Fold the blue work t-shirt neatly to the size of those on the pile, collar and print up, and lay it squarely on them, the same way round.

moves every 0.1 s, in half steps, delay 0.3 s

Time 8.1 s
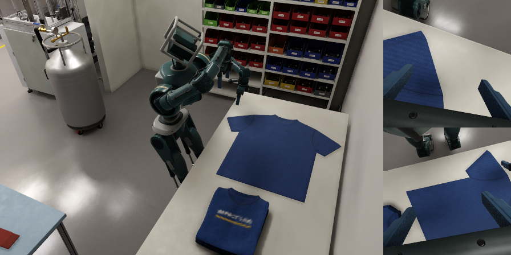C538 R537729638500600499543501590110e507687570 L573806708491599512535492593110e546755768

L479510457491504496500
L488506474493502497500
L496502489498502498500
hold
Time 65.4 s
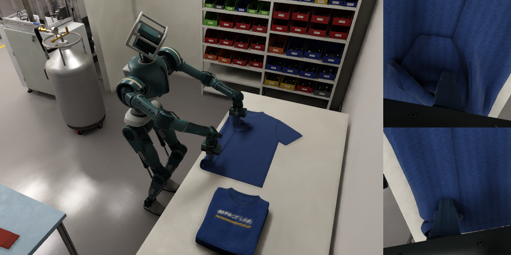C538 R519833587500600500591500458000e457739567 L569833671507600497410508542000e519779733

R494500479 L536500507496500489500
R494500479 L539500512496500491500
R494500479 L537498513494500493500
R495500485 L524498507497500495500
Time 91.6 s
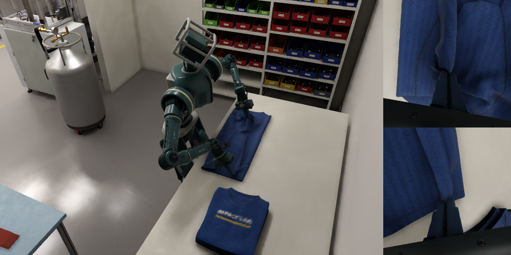C538 R549829557554581475573441466003e463766523 L587826680531594486415534540003e558760761

R489502506503500505500 L493502504
R493502504 L496502503500500502500
hold
hold
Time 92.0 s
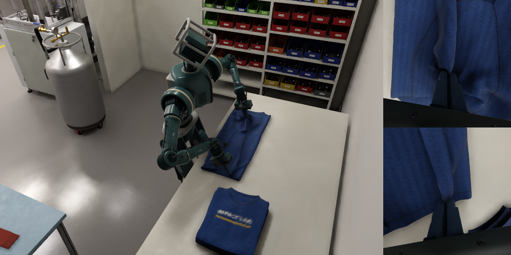C538 R544830559547585478578448464003e462767524 L585827681528595487414531540003e558760761

hold
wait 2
R498500500504500507510 L498500500503500505510
R495498503507500513514 L496498503507500513515
R495498503507500515500 L495498503507500515500
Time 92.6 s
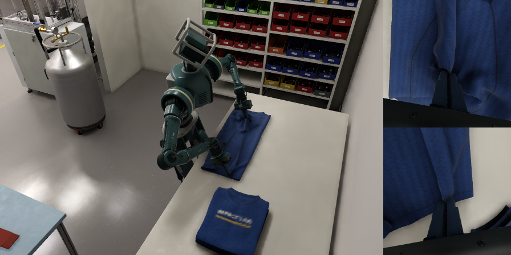C538 R543831560546586479578450464003e462767523 L584827682527596488413529540003e558759761

R495498503507500515512 L495498503507500515512
R492500502507500515500 L493500504507500515500
R495498503507500515509 L494500501507500515509
R495498503507500515500 L495500503507500515500
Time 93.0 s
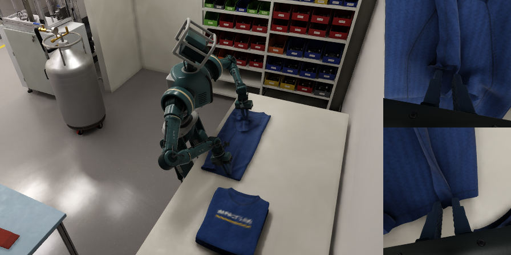C538 R542830560538591482583458462021e463766523 L583827682518598492411520541022e559761760

R495498503507500515500 L495498503507500515500
hold
R498500500501500504500 L498498500
R496494501501500504500 L496494501
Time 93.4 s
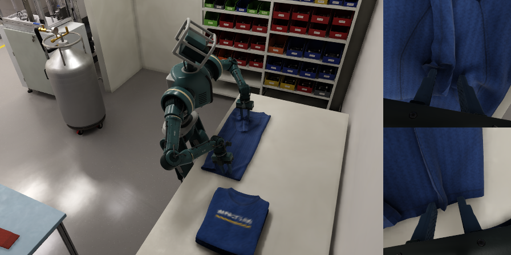C538 R541830561528595487587470460035e465766523 L582827683507600497410508542035e561764758

R495486503503500505500 L495488503500500502500
R496480503504500509500 L495480503
R496478503504500511500 L496476503500500502500
R498474502507500513500 L498474500500500502500
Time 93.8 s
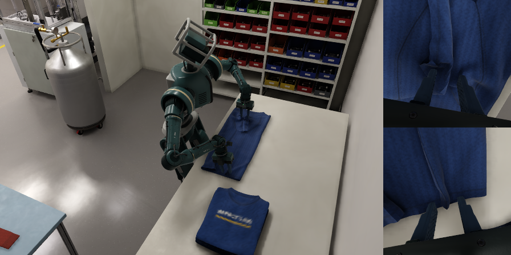C538 R540829561523597489588474460035e467766523 L581826683505600498410505542035e561764757

R498470500507502515500 L500472498501500504500
R502470500507502515500 L507472496503500504500
R507472496507500515500 L517474492
R511474496507500513500 L528476488500500502500
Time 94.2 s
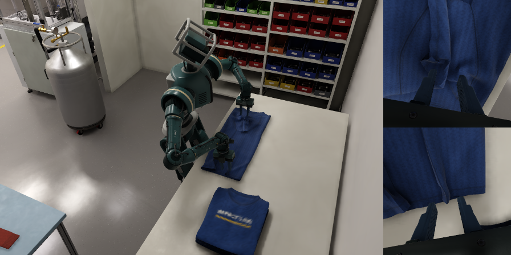C538 R539824562515599493590483459035e469765522 L580821683503600498409504542035e562762758

R513476495506500511500 L534480485501500504500
R513482493504500509500 L532484485
R511486494504500509500 L528488486
R505492497 L517494492
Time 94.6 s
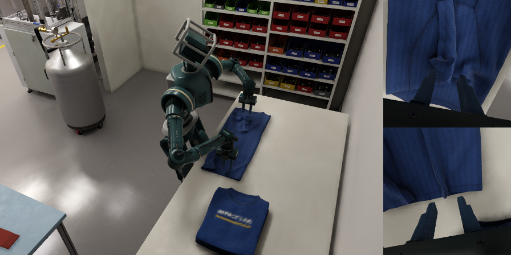C538 R541819561506600497591493458035e473764522 L583816682502600499409502542035e565763755

L505498497
hold
hold
R504502501500488500500e505492497 L504500497500510500503
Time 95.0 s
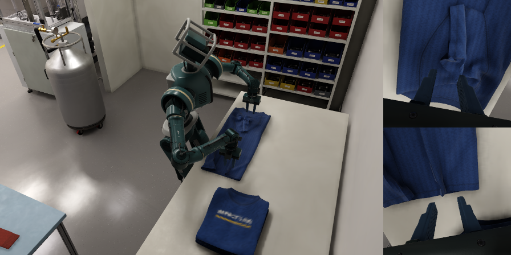C538 R543816560500600500591500458035e477763522 L589813679500600500409500542035e568767751

R506502501500478500500 L505502495500522500505
R508500500500472500500 L507502494500528500500
R508500500500470500500 L507502494500530500500
R508502500500468500500 L509502492500532500500
R508502500500468500500 L509502492500532500505
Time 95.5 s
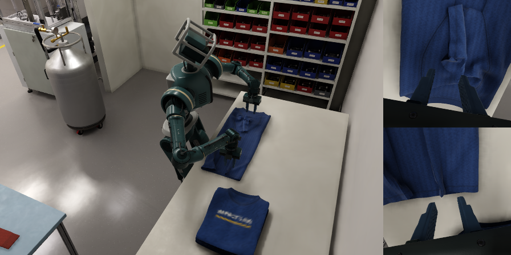C538 R543816560500600500594500465035e478762521 L590813678500600500413500549040e568767750

R508504500500468500500 L509504492500532500500
R509504502500466500500 L507504493500534500503
R509504502500466500500 L509504492500534500500
R509504502502464500500 L509506492500536500500
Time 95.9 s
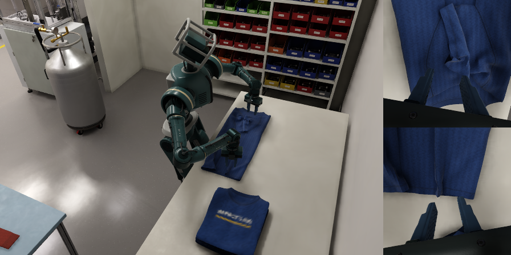C538 R545816560500600500599500485035e480762522 L591813677500600500425500566044e570768749

R506506501502464500500 L507508493500536500500
R506506501500464500500 L507506493500536498504
R509506502500466500500 L507506494500536498500
R509508502500466500500 L507510494500534500500
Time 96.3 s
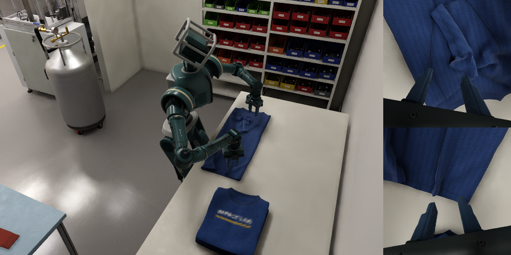C538 R547817561500600500599500510035e481763522 L593814676500600500443500582048e571768747

R507508503500464500500 L507510493500534500500
R505508503500464500500 L505510493500534500504
R505510503500466500500 L503510495500534500500
R505512503500468500500 L503512495500534500500
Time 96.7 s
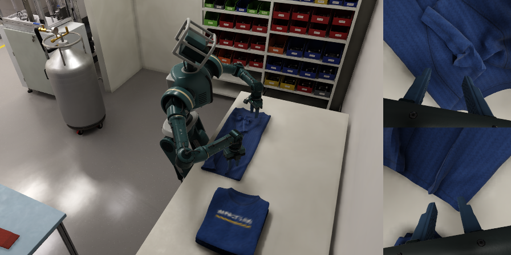C538 R549818561500600500592500539035e483763522 L594816674500600500470500596052e572769746

R504514501500468500500 L505516495500532500500
R504516501500470500500 L503520495500530500500
R505520503500472500500e506498501 L503522495500528500500
R503524504500472500500 L504524497500528500503
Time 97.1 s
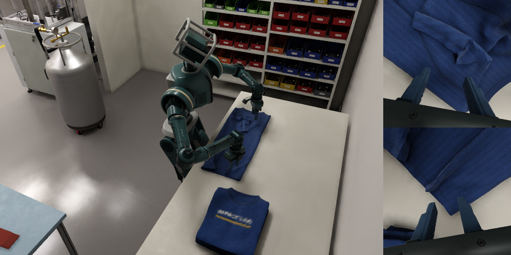C538 R550821562500600500579500561035e484764523 L595819673500600500495500600056e573769744

R504524501500474500500 L502526498500526500500
R502526502500476500500 L501526496500524500500
R503526504502476500500 L501526496500524500500
R500526502500478500500 L502526498500522500500
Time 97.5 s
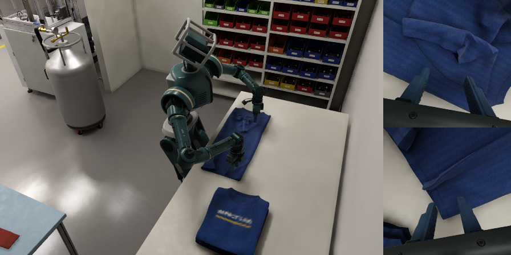C538 R551825562500600500564500577035e486764523 L596823672500600500517500599059e573770743

R500524502500480500500 L502524498500520498500
R500520502500482500500 L500522500500516498500
R496512503 L493514504500510500500
R491506506 L483506508500504502500
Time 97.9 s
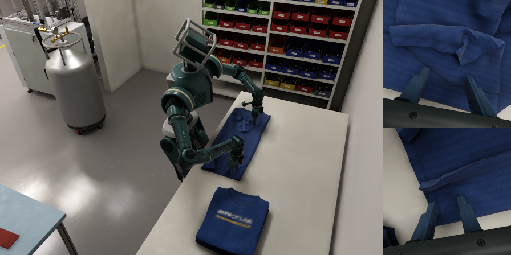C538 R551830563500600500549500587035e486765524 L596829671500600500534500594059e572772742

R487502507500500500500 L477500509
R487500507 L476498511500500502500
R487498507 L476498511
R485500505 L474500513500500502500
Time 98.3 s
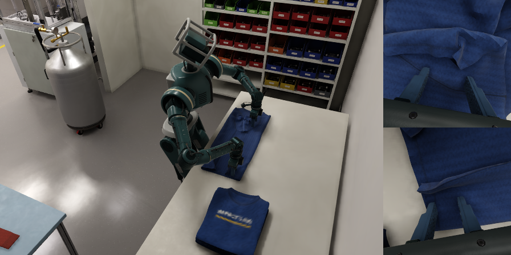C538 R550833564500600500542500591035e486766524 L595832672500600500542500591059e572772743

R485500505 L470500514503500504500
R483500508 L470500514
R484500510 L470500514501500504500
R484502510 L468500513501500504500
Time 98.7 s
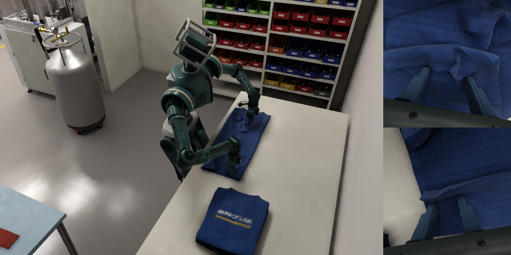C538 R547833565500600500542500591035e484766524 L589832674499600500542500591059e570771746

R483500508 L470498514
R481500508 L468500515503500504500
R481500508 L468500515503500505500
R483502508 L468498515
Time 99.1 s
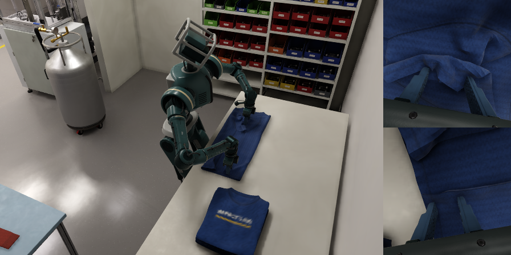C538 R544833567500600500542500591035e482766524 L583832677496600501542500591059e568769749

R483502508 L470498514501500504500
R483500508 L472498514501500506500
R483500508 L472498512
R485500507 L474498512503500504500
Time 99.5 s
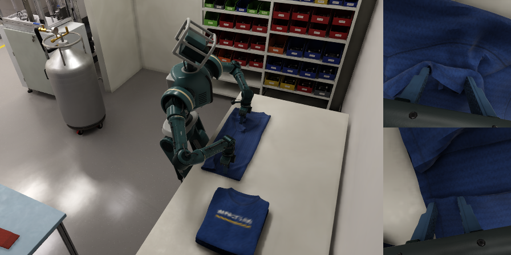C538 R540833568500600500542500591035e480766523 L576832680494600503542500591059e566767752

R485500507 L474498512503500504500
R487500507 L476498511503500505500
R487502507 L477498509
R489500504 L483498508501500504497
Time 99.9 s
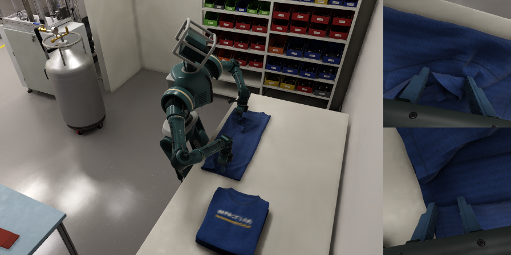C538 R537833570500600500542500591035e478766523 L570831683491600504542500591059e564765754

R498490500 L492490502
R507480496500500500503 L503480495500500502496
R515470493 L510472490
R516464490 L512466487500500500494
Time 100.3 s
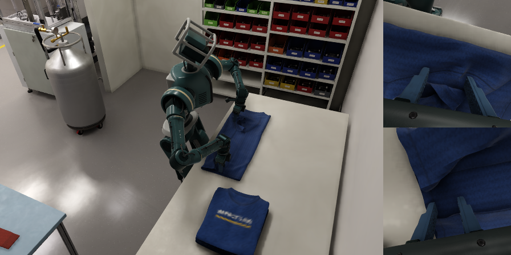C538 R534834571500600500542500591035e476766523 L566831685488599506542500591057e564764756

R518460490 L513460483e518496488
R518458490e513480493 L515458483500500500496
R520458490 L515460485
R518462490500500500503 L513462485500500500497
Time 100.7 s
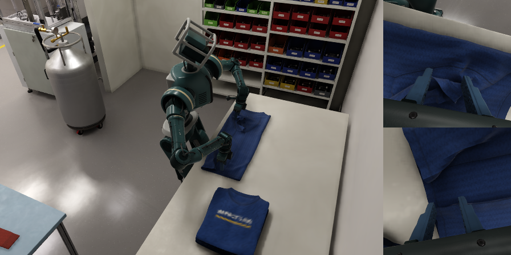C538 R536829570500600500542500591038e477764522 L567826684487599506542500591049e565763755

R515468493 L510468488
R511476494 L508476490
R507486494 L503488495
L502496500
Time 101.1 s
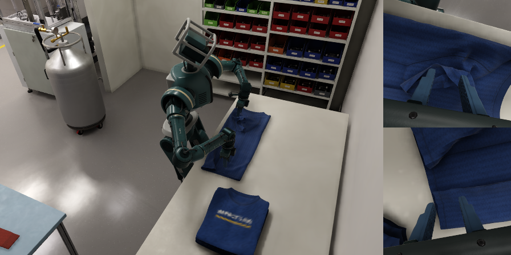C538 R540819568500600500542500591041e480760521 L570816680487599506542500591040e569763752

R500500500
L500500500
hold
R502500500 L504500499 B499500500
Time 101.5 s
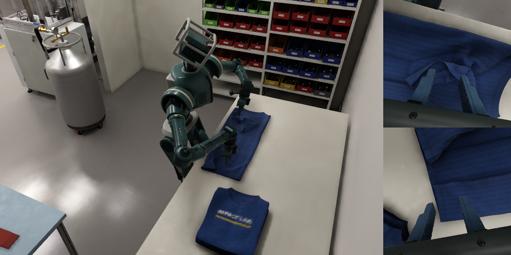C538 R542816567500600500542500591041e481759521 L571813679487599505542500591040e570763750

R506500499 L508500498 B497499500
R512500498 L512500498 B495498500
R516500497 L514500497 B493498501
R518500496 L520500496 B491497501
R522500498 L524500495 B489497501
R524500495 L525500495 B487496500
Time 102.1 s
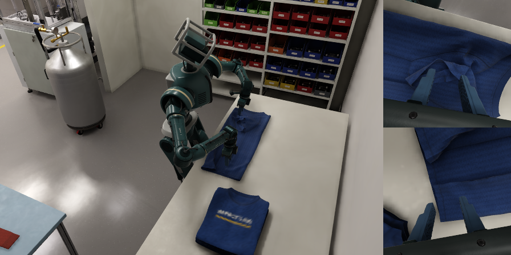C538 R542816567500600500542500591041e481760521 L571813678487599506542500591040e569764750

R527500494 L527500494 B486496501
R529500494 L529500494 B485496501
R529500494 L531500494 B485496501
R532500495500502500500 L534500495 B485495501
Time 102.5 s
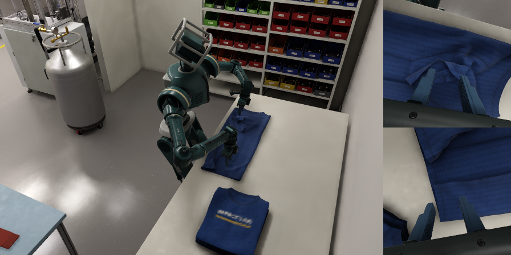C538 R542816567500600500542500591041e480760523 L571813678487599506542500591040e566764749

R529500494 L532500495 B485495501
R529500494 L529500494 B485495501
R529500494 L529500494 B486496501
R528500496 L529500494 B487496501
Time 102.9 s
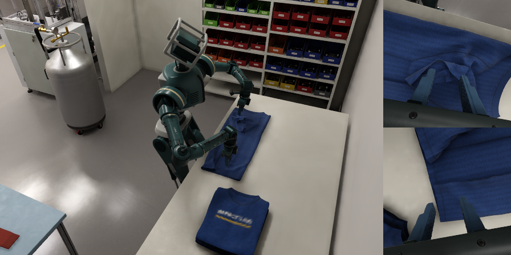C538 R542816567500600500542500591041e478761525 L571813679487599506542500591040e561765748

R524500495 L526500497 B488496501
R520500496 L522500496 B489497500
R518500496 L518500496 B491498500
R516500499 L514500497 B493498500
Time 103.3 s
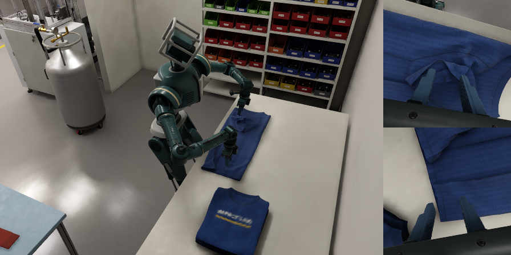C538 R542816567500600500542500591041e477762527 L571813678487599505541500591040e556766747

R510500498 L510500500 B495498501
R504500497 L506500499
hold
hold
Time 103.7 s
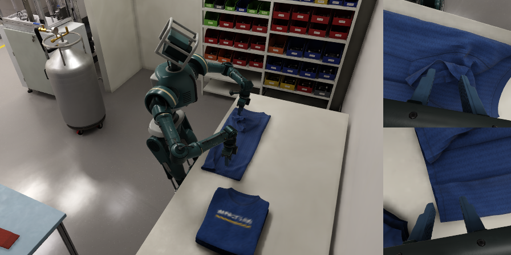C538 R542816567500600500542500591041e476762529 L571813679487599506541500591040e553767746

hold
R500500500
hold
hold
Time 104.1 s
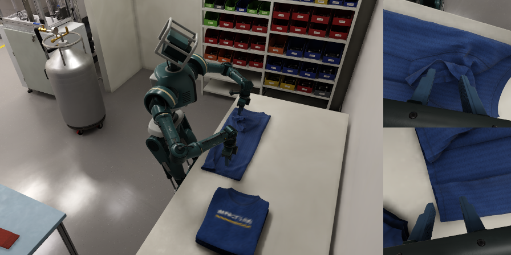C538 R542816567500600500542500591041e475762529 L571813679487599506541500591040e552767746

L514502491500500498511
L531502481497500496524
L540506475497500495500
L544508475498500492526
L543512473498502492500
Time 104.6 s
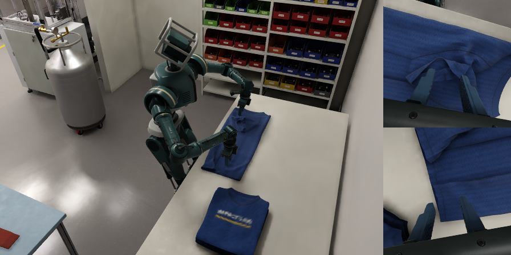C538 R542816567500600500542500591041e475762529 L573813677488599505541500591046e553767745

L542516475496502493516
L538520478496500493500
L533522481497500495500
L527524484497500495500
